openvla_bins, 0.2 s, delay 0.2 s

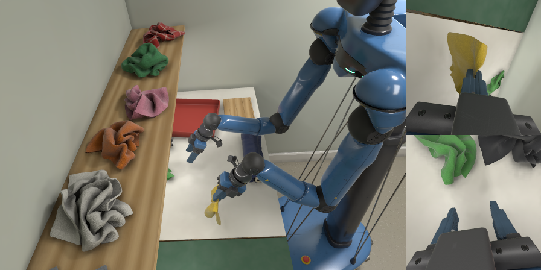R -61 95 1397, -45 69 57, -8 -67 74, 60. L 53 235 1111, -51 62 59, -86 -38 -34, 3. Base. Camera 1855, -8 -73 -68

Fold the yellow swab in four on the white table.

128 128 128 128 128 128 162 128 128 128 128 128 128 11 128 128 128
